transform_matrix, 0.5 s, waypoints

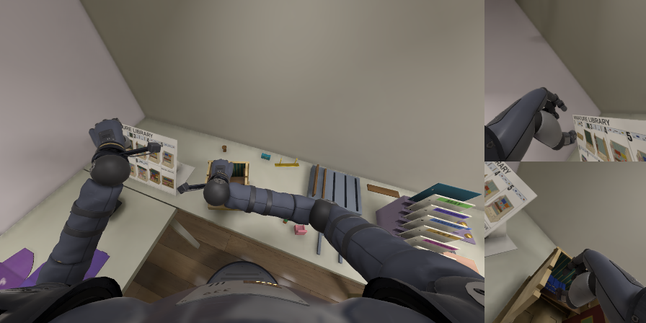R 484 90 171, 29 2 -96, 96 3 29, 16, tips 15 25 124, 16 68 126, 6 43 74, -10 40 66, -21 39 60. L 529 397 351, 61 35 -71, -61 -35 -71, 28, tips 14 -18 124, 15 -76 126, 6 -44 74, -10 -40 66, -21 -39 60. Base. Head 0 52. Camera 125 0 724, 62 0 -79, 0 -100 0
right matrix: -0.033 0.957 0.288 0.484 0.999 0.030 0.016 0.090 0.007 0.288 -0.957 0.171; gripper: 0.016; thumb: 0.015 0.025 0.124; index: 0.016 0.068 0.126; middle: 0.006 0.043 0.074; ring: -0.010 0.040 0.066; little: -0.021 0.039 0.060
left matrix: 0.501 -0.613 0.610 0.529 -0.865 -0.354 0.354 0.397 -0.001 -0.706 -0.708 0.351; gripper: 0.028; thumb: 0.014 -0.018 0.124; index: 0.015 -0.076 0.126; middle: 0.006 -0.044 0.074; ring: -0.010 -0.040 0.066; little: -0.021 -0.039 0.060
base: 0.000 0.000 0.000
head: 0.001 0.908

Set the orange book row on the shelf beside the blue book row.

right matrix: 0.129 0.956 0.265 0.462 0.990 -0.110 -0.085 0.010 -0.052 0.273 -0.961 0.235; gripper: 0.020; thumb: 0.015 0.022 0.124; index: 0.015 0.071 0.125
left matrix: 0.501 -0.613 0.611 0.529 -0.865 -0.354 0.354 0.397 -0.001 -0.706 -0.708 0.351; gripper: 0.027; middle: 0.006 -0.044 0.073
